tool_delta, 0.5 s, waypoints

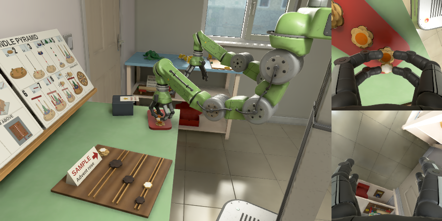R 212 436 1491, 0 100 0, -92 0 -38, 126, tips 18 -74 147, 18 74 147, -18 74 147, -18 -74 147. L 7 526 1077, 1 100 -2, 73 -2 -69, 16, tips 19 18 130, 18 -14 129, -18 -18 131, -18 19 131. Base. Camera 566, 2 41 91, 100 -5 0

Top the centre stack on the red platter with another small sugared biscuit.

R500500500500500500500i500500500m500500500r500500500 L556450510501500520500t500500500i500500500m500504498r500496498 B500500500
